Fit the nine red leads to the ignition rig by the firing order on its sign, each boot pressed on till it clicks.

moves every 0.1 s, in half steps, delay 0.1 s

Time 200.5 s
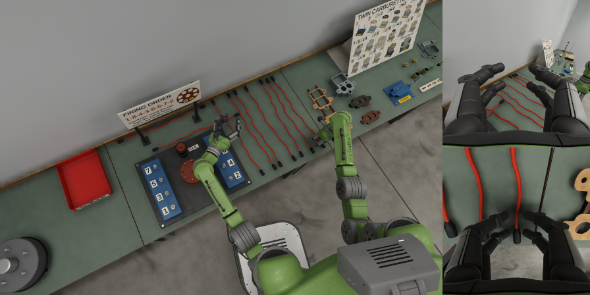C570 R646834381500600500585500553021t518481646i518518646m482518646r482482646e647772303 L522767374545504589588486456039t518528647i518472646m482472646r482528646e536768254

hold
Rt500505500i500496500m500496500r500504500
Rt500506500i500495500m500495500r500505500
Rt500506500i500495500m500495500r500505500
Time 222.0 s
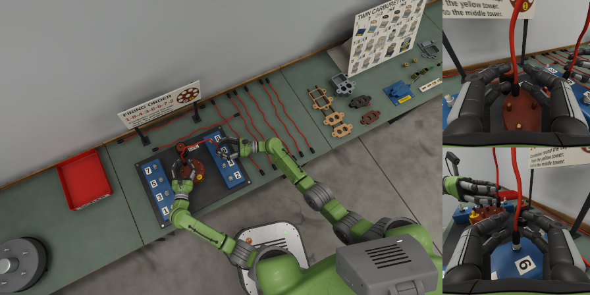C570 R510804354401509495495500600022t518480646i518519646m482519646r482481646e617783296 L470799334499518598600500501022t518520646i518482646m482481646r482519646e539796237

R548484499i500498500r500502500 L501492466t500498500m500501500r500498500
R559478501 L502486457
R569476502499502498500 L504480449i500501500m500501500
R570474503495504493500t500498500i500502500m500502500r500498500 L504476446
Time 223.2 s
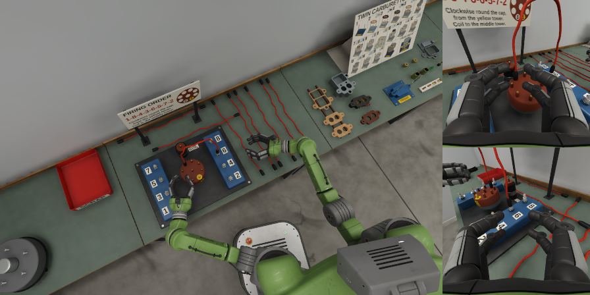C570 R548800357408539510517515597039t518472647i518528647m482528647r482472647e636781280 L470791313499518598600500501023t518519646i518481647m482481647r482519647e544795232

R554508502485518471500e509490489
R554508502484518470500e504498495
R554506502484518470500e501500502 Le502496499
R556506503484518470500e497498507
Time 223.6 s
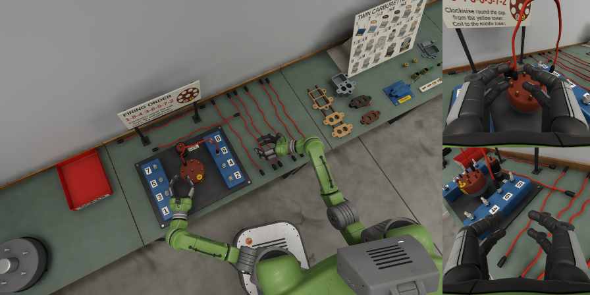C570 R560802358421559516534521592039t518472647i518528647m482528647r482472647e638779277 L470791313499518598600500501023t518519646i518481647m482481647r482519647e544796232

R554508504484518470500e495494511
R554508504484518470500e496492512
R554506504484518470500e493488514
R553508503484518470500e492490517 L501498497
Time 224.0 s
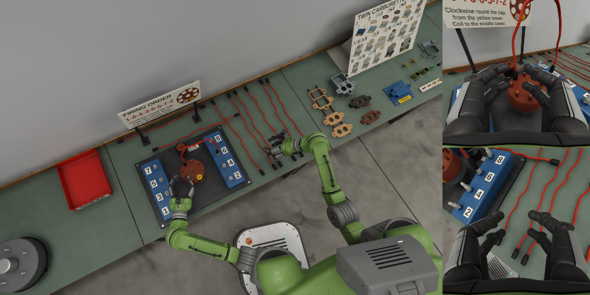C570 R573805359439577518552521583039t518472647i518528647m482528647r482472647e638778279 L470791313499518598600500501023t518519646i518481647m482481647r482519647e544795232

R553508503484518470500e492490520
R554510504484518470500
R554508504484518470500
R554508504484518470500e490484521
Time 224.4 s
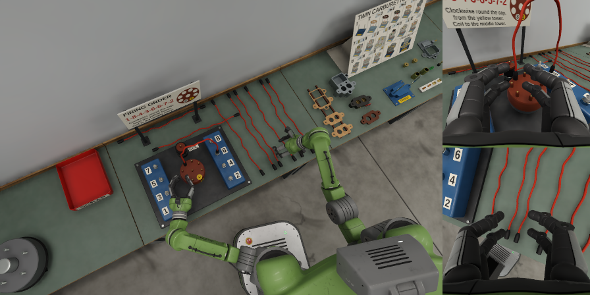C570 R585807360461591514567517572039t518472647i518528647m482528647r482472647e636775283 L470791313499518598600500501023t518519646i518481647m482481647r482519647e544795232

R554508504484518470500e489488527 Le502498499
R551512504485518471500
R548518503486516473500
R544528501488514475500
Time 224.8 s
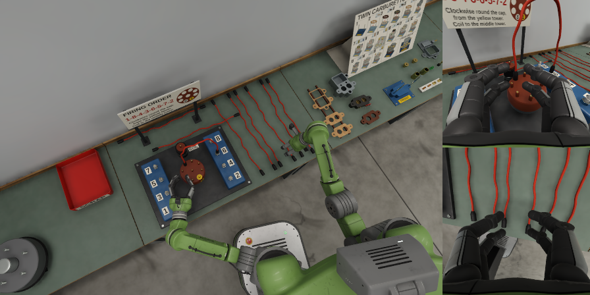C570 R597810361483598507579509560039t518472647i518528647m482528647r482472647e634771288 L470791313499518598600500501023t518519646i518481647m482481647r482519647e544795232

R536534502492512481500
R523538501494508487500
R512534499497504492500
R504526499
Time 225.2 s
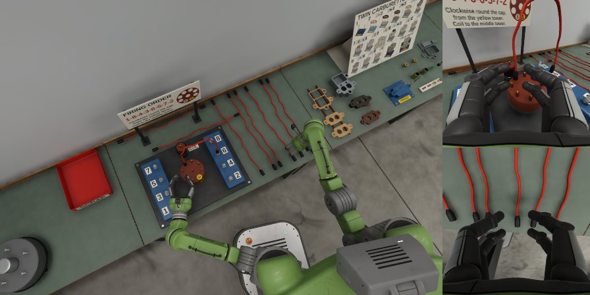C570 R605817361498600500585501552039t518472647i518528647m482528647r482472647e633770291 L470791313499518598600500501023t518519646i518481647m482481647r482519647e544795232

R502516499
hold
hold
hold
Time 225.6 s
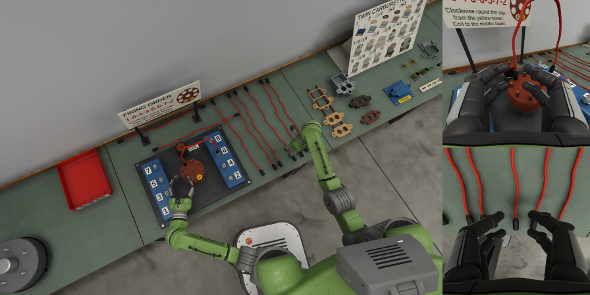C570 R606821361500600500585500552039t518472647i518528647m482528647r482472647e633772291 L470791313499518598600500501023t518519646i518481647m482481647r482519647e544795232

hold
R502500499
hold
R501500497
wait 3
R502526499500502500500t500506500i500495500m500494500r500505500
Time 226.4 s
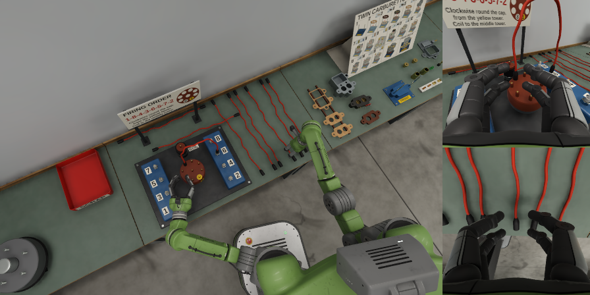C570 R606821361500600500585500552039t518472647i518528647m482528647r482472647e633772290 L470791313499518598600500501023t518519646i518481647m482481647r482519647e544795232

R501550497
R499552498500502500500t500506500i500495500m500494500r500505500
R500542500t500506500i500495500m500494500r500505500
R502530499t500506500i500495500m500494500r500505500
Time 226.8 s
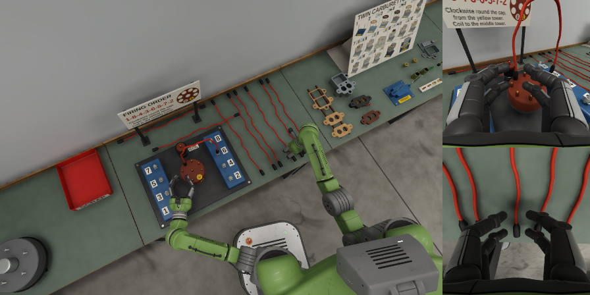C570 R605830361500600499586500551029t518478647i518524647m482523647r482476647e633776290 L470791313499518598600500501023t518519646i518481647m482481647r482519647e544795232

R501520497t500506500i500495500m500494500r500505500
R502510496t500506500i500495500m500494500r500505500
R502504499t500506500i500495500m500494500r500505500
R502504499t500506500i500495500m500494500r500505500
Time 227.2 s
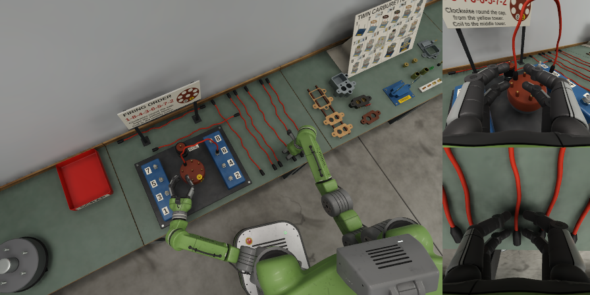C570 R605834361500600500586500551017t518485647i518518647m482517647r482482647e633778290 L470791313499518598600500501023t518519646i518481647m482481647r482519647e544795232

Rt500506500i500495500m500494500r500505500
Rt500506500i500495500m500494500r500506500
Rt500506500i500495500m500499500r500501500
Rt500507499i500494499m500499499
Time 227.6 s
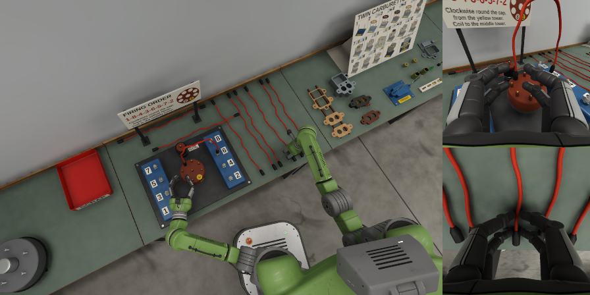C570 R605834361500600500586500551005t518492647i518513647m482513647r482486647e633778290 L470791313499518598600500501023t518519646i518481647m482481647r482519647e544795232

Rt501508499i500493499
Rt501504499i500496499m500496499r500503499
Rt501512494i500484493m500484494r500516494
Rt501520488i500471485m500472486r500528486
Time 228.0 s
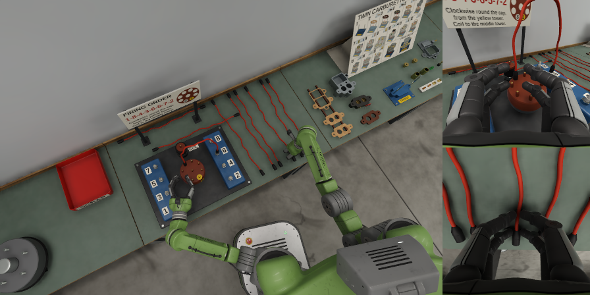C570 R605834361500600500586500551004t518494649i518514648m482514647r482486647e633778290 L470791313499518598600500501023t518519646i518481647m482481647r482519647e544795232

Rt501526484i500464478m500465480r500534480
Ri500465479r500533481
hold
R503500498
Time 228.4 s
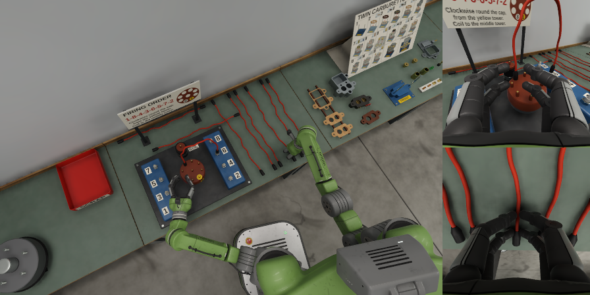C570 R605834361500600500586500551002t518494648i518513647m482512647r482489646e633778290 L470791313499518598600500501023t518519646i518481647m482481647r482519647e544795232

R503474498501498502500
R504442499503496505500 L507498503500502500500t500503500i500497500m500497500r500503500
R507420503508494509500t501520490i500472486m500474487r500524488 L528492512495514503500t500509500i500492500m500492500r500509500
R508414504512490514500t501514494i500481492m500483493r500515494 L548486525487528506500i500492500m500492500
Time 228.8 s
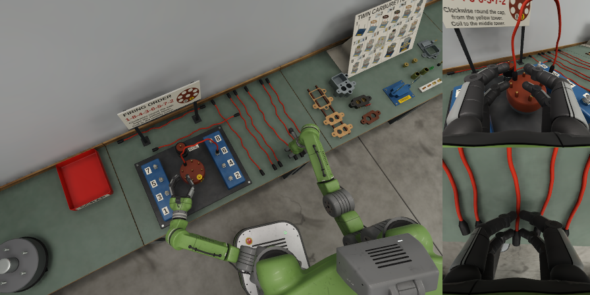C570 R605826362497600503585501553002t518494648i518513647m482512647r482489646e634776289 L471791314501518598600500499025t518521646i518480647m482480647r482520646e544795232

R509410506516486520500t501516492i500478490m500479491r500519492 L559484533485534506500
R510406508520484523500t501518490i500474487m500476488r500522489e521492485 L560486534485534506500
R511406509520484523500t501521489i500471485m500473486r500525487e518504495 L558486536485534506500e483492511
R511404509521484524500t501523487i500468482m500470483r500528484e517506503 L558486536485536506500e471472525
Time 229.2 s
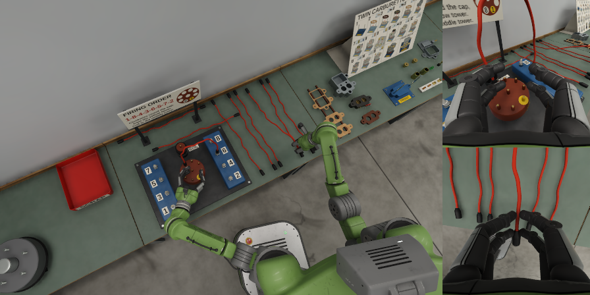C570 R607806364481597515578506562003t518494648i518513648m482512647r482489647e638773285 L484789321523530593597504475039t518528646i518473647m482473647r482528647e539793235

R511404509521482524500t501525485i500466480m500467481r500531482e519498506 L558486536485536506500e470468527
R511406509521482524500i500464479m500466480r500532481e520494511 L558486536486534507500e473472531
R510408510521484527500e519492514 L560486534486534507500e471476536
R511406512521484527500t501525485e520490518 L561486536485534506500
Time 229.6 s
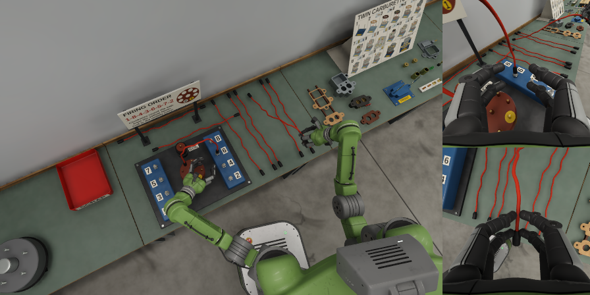C570 R608785367461588527568508573002t518494648i518513648m482512647r482489646e642773286 L497786329544541580586504450040t518528646i518473647m482473647r482528647e533787241

R512406511521482524500t501520490i500472486m500474487r500524488e521488524 L565488538488530503500
R511408509521482524500t501517491i500476488m500478489r500520490e521488524 L569492540491526501500
R511406509522482526500t501519490i500473486m500475487r500523488 L575498543499518498500
R511406509522482526500t501521488i500470484m500471485r500526486 L582502546505510494500
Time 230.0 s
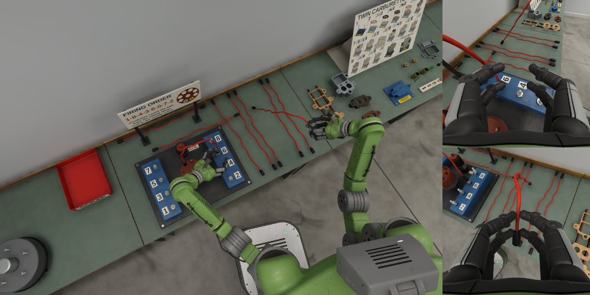C570 R610764370441574534556507582003t518494648i518513648m482512647r482489646e647770291 L512785338559549565573501432040t518528646i518473647m482473647r482528647e529782249

R512406511521484524500t501523487i500467482m500469483r500529484 L589508549510504490500
R515408514521484524500t501525485i500464479m500466480r500532481 L591512552513498487500
R522410521517484522500 L592514553514496485500
R529412529512486518500 L592514553517496486500
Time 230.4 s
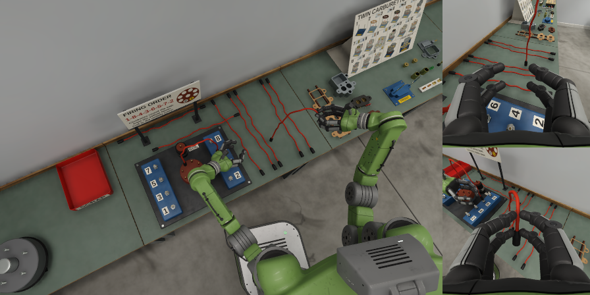C570 R612743373425556535544502590002t518494648i518513648m482512647r482489646e652764296 L532787350564539566572500430040t518528646i518473647m482473647r482528647e535786250

R538416537510488515500 L591512552517496486500
R545418545508490512500 L593514551517496486500
R550420546504492509500 L592514553516496484500
R550420546503492508500 L589512553516496484500
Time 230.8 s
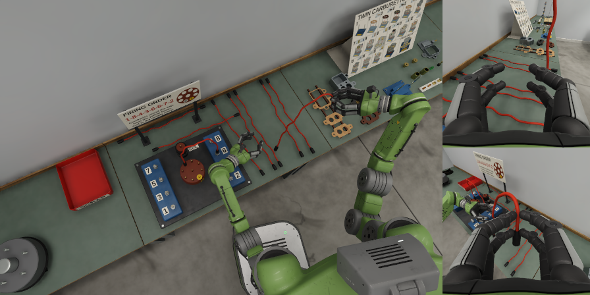C570 R621724382417546531535501594002t518494647i518513648m482512647r482489646e660750307 L553789362566524571573500432040t518528646i518473647m482473647r482528647e542792249

R545428542505492507500 L579512545515496487500
R538440535503494505500 L565510535512496489500
R525458522502498503500 L546508525509496492500
R513474513502500503500 L525504515507498495500
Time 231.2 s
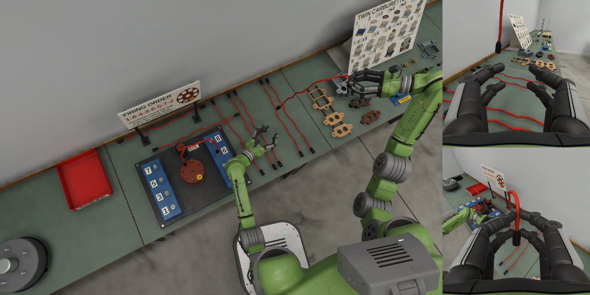C570 R631710391413542526529501596002t518494647i518513648m482512647r482489646e667733316 L570792372566512574574500433040t518528646i518473647m482473647r482528647e546795251

R503486505t501523487i500468482m500469483r500528484 L511500505
R500492500t501516492i500477489m500478490r500519491 L503500501
Rt501513493i500481491m500482492r500515493 L500498500
L499498498
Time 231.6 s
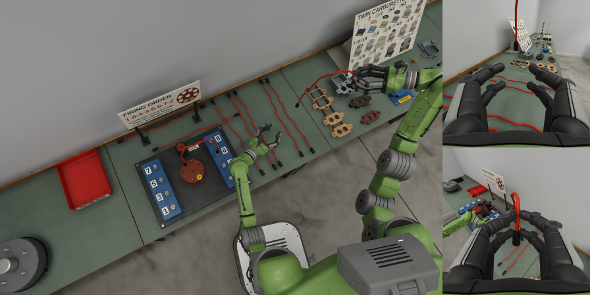C570 R632707393413541526529501596003t518494648i518513648m482512647r482489646e668729318 L573792374566510574575500433040t518528646i518473647m482473647r482528647e547796252

hold
hold
hold
hold
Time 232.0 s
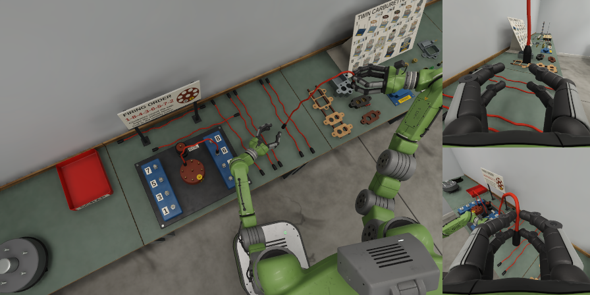C570 R632707393413541526529500596003t518494647i518513648m482512647r482488647e668729318 L573792374566510574575501433040t518528646i518473647m482473647r482528647e547796252

R497498495t501514494 L496498498
R494498495 L495500496
hold
hold
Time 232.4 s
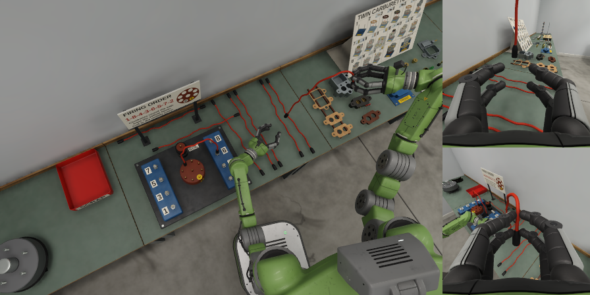C570 R631707392413541526529500596003t518494648i518513648m482512647r482488647e668729317 L572792374566510574575501433040t518528646i518473647m482473647r482528647e547796252

hold
L499498498
hold
R499498496500498500500 B497506500
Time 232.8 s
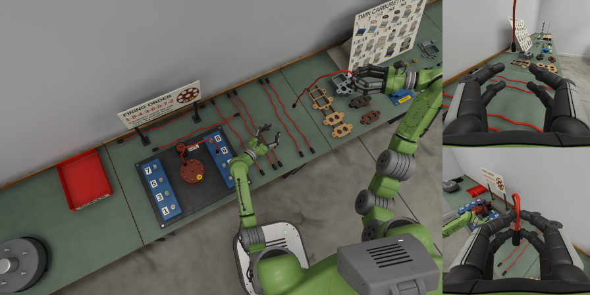C570 R631707392413541526529500596003t518494648i518513648m482512647r482488647e668729317 L572792374566510574575501434040t518528646i518473647m482473647r482528647e547796252

B492517500
B486529500
B481539500
B477547500
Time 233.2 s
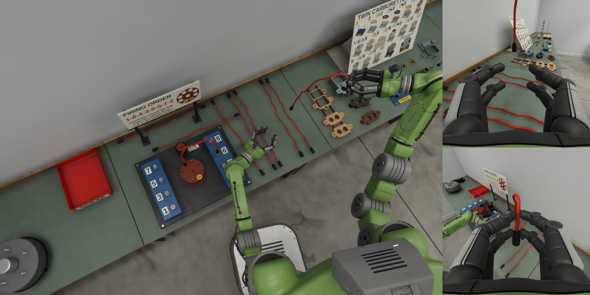C570 R625708387412541525528501596003t518494648i518513648m482512647r482488647e662729313 L565793368566510574575501433040t518528646i518473647m482473647r482528647e541796247

B475553500
B474555501
B473555501
B474552500
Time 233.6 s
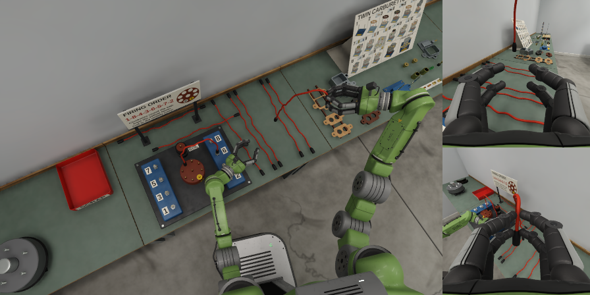C570 R603707369412541526528500596003t518494648i518513648m482512647r482488647e643729297 L544792351566509575575501434040t518528646i518473647m482473647r482528647e522796231

B477548500
B481541500
B485531500
B490520500
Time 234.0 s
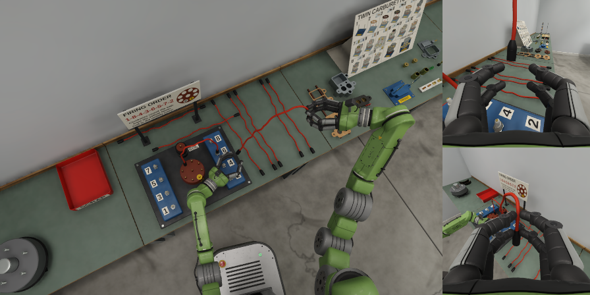C570 R585707355413541526528500596003t518494648i518513648m482512647r482488647e624729282 L526792336566509574575500434040t518528646i518473647m482473647r482528647e503796216

L507500503500500500500 B496508500
hold
hold
hold
